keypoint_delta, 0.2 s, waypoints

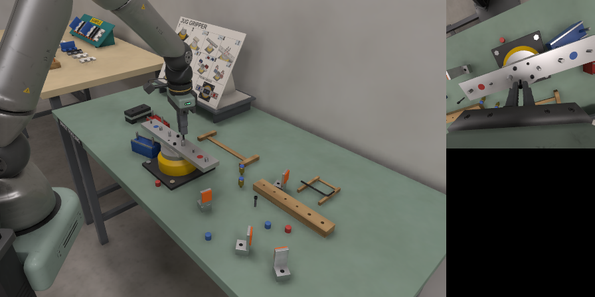R -119 493 893, 0 100 0, -44 0 90, 8. Base. Camera 1433, 0 53 85, 100 0 0

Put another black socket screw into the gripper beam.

R500509500497500508505500492 B500500500
